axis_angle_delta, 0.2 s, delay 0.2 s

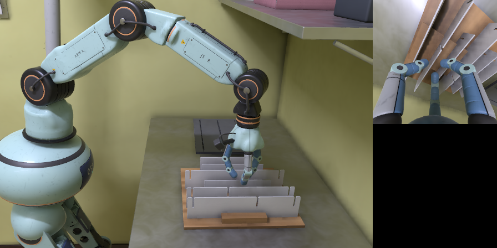R 563 -255 114, -1 0 -100, -1 100 0, 28, tips 0 -23 147, 18 11 147, -18 11 147. Base. Camera 376 -1043 596, 4 92 -39, 100 -3 2

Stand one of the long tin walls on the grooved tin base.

position: 0.0 0.1 -0.2; rotation: -0.55 -0.83 -0.14 0.2; gripper: 2.6; thumb: 0.0 0.2 0.0; index: 0.0 -0.1 0.0; middle: 0.0 -0.1 0.0
base: 0.0 0.0 0.0
